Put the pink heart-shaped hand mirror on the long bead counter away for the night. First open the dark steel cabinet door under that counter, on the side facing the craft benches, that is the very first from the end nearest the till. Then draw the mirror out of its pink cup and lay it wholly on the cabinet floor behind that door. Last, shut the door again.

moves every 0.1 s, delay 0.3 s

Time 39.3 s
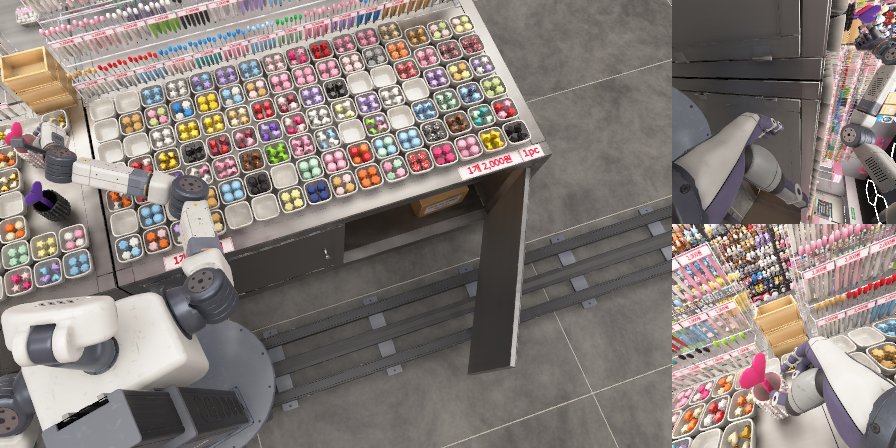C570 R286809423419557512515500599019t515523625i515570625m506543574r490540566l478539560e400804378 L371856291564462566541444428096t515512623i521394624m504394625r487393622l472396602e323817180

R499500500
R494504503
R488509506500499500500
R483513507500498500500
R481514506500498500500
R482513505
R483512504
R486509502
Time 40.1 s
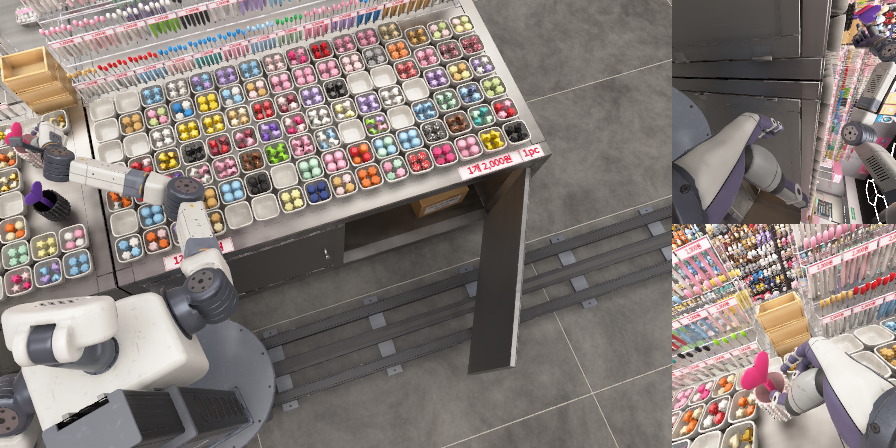C570 R281812426419557511513500599019t515523625i515570625m506543574r490540566l478539560e395804375 L371856291564462566541444428096t515512623i521394624m504394625r487393622l472396602e323817180

R490507501
hold
R498501500
R500500500
hold
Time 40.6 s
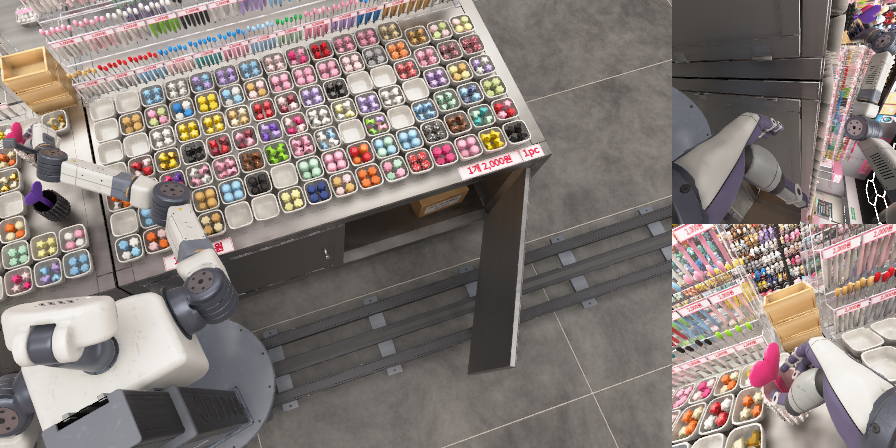C570 R274817427419557510513500599019t515523625i515570625m506543574r490540566l478539560e388803372 L371856291564462566541444428096t515512623i521394624m504394625r487393622l472396602e323817180

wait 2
Rt500506500i500495500
R499501499
Rt500506500i500495500
Rt500505500i500495500
Rt500505500i500495500
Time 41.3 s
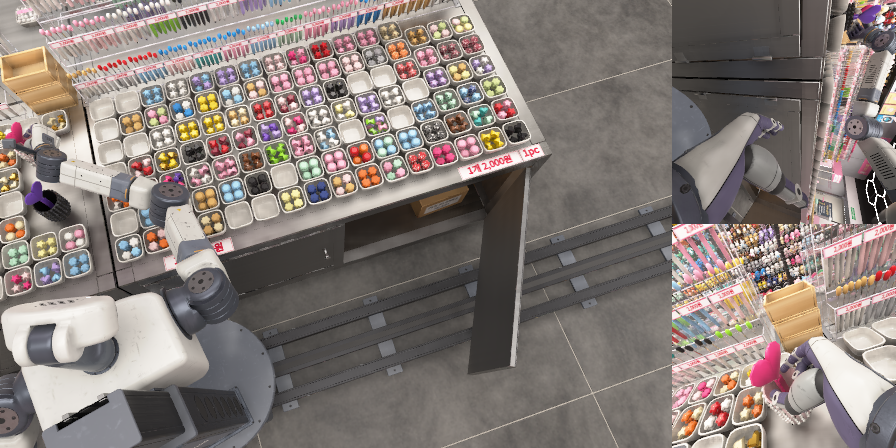C570 R274818427419557510513500599014t515527625i515567625m506543574r490540566l478539560e388803372 L371856291564462566541444428096t515512623i521394624m504394625r487393622l472396602e323817180

Rt499505500i500495500
Rt499505500i500495500
Rt500505500i501495500
Rt500503499i500497499
Rt501507497i501493497m500500498r500500498l501500498
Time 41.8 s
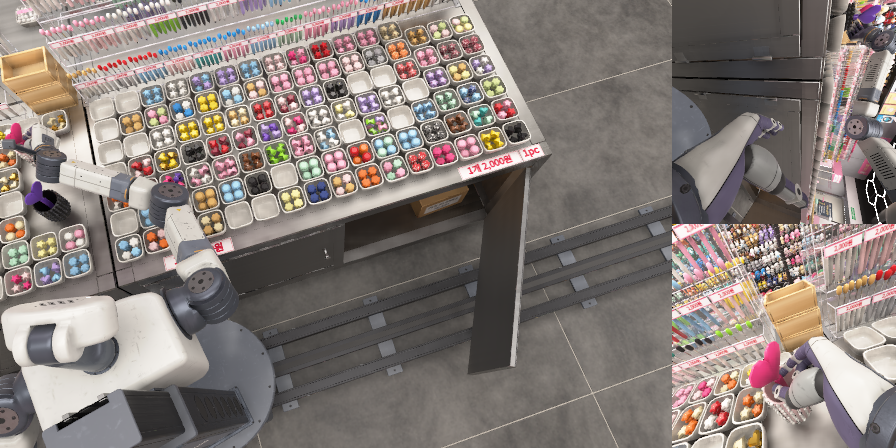C570 R274818427419557510513500599004t515534625i515561626m506543574r490540566l478539560e388803372 L371856291564462566541444428096t515512623i521394624m504394625r487393622l472396602e323817180

Rt501509497i501491497m500500497r500500497
Rl501500497
Rm500500497r500500497
Ri501491497m500500497r500500497l501500498
Rm500500497l500500498
